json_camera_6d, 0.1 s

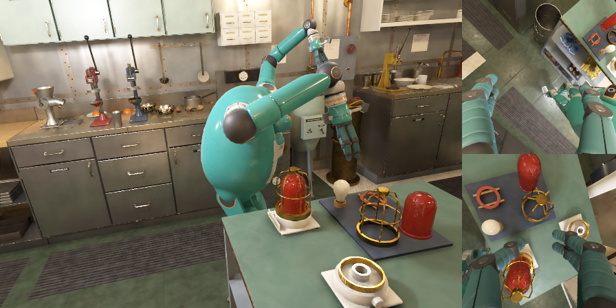R 350 -5 873, 31 94 15, -11 19 -98, 42, tips 0 -30 146, 12 29 147, -12 29 147. L 492 -463 1574, 30 95 -1, -56 16 -81, 126, tips 0 75 145, 12 -74 147, -12 -74 147. Base. Camera 617, -6 -93 -37
{"right": {"position": [0.350, -0.005, 0.873], "rotation": [0.945, -0.282, -0.165, -0.113, 0.189, -0.975], "gripper": 0.042, "thumb": [0.000, -0.030, 0.146], "index": [0.012, 0.029, 0.147], "middle": [-0.012, 0.029, 0.147]}, "left": {"position": [0.492, -0.463, 1.574], "rotation": [0.772, -0.252, -0.583, -0.560, 0.163, -0.812], "gripper": 0.126, "thumb": [0.000, 0.075, 0.145], "index": [0.012, -0.074, 0.147], "middle": [-0.012, -0.074, 0.147]}, "base": [0.000, 0.000, 0.000]}

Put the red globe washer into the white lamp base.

{"right": {"position": [0.351, -0.005, 0.873], "rotation": [0.945, -0.283, -0.164, -0.113, 0.189, -0.975], "gripper": 0.042, "thumb": [0.000, -0.030, 0.146], "index": [0.012, 0.029, 0.147], "middle": [-0.012, 0.029, 0.147]}, "left": {"position": [0.493, -0.463, 1.575], "rotation": [0.773, -0.249, -0.583, -0.560, 0.163, -0.812], "gripper": 0.126, "thumb": [0.000, 0.075, 0.145], "index": [0.012, -0.074, 0.147], "middle": [-0.012, -0.074, 0.147]}, "base": [0.016, -0.001, 0.097]}
